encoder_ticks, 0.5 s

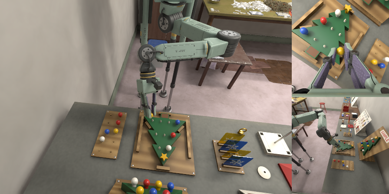R joints -37 95 89 121 120 90 -112, 742 -148 858, 56 8 -83, 41 -89 19, 20. Torso joints 618. Camera 1128 -213 1392, -66 7 -74, 6 100 4
1627,3125,3056,3427,3408,3075,770,20,618

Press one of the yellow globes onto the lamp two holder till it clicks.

1552,3111,3081,3426,3424,3116,688,0,618
